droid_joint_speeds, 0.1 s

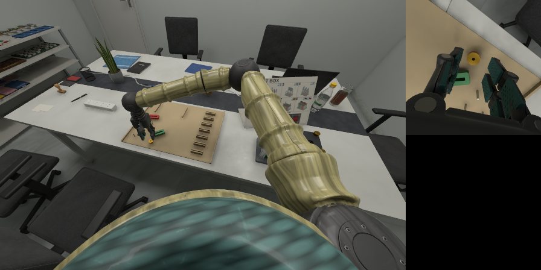R joints 92 13 74 93 -88 -75 93, 704 146 75, 0 -1 -100, 24 97 -1, 44. Torso joints 625. Base. Head -15 51. Camera 123 -20 717, 61 -16 -78, -26 -97 0

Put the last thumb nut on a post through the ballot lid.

[-0.12, -0.03, -0.10, -0.08, -0.11, 0.13, 0.03, 0.61, -0.011, 0.000, 0.000, 0.00, 0.00, 0.00]
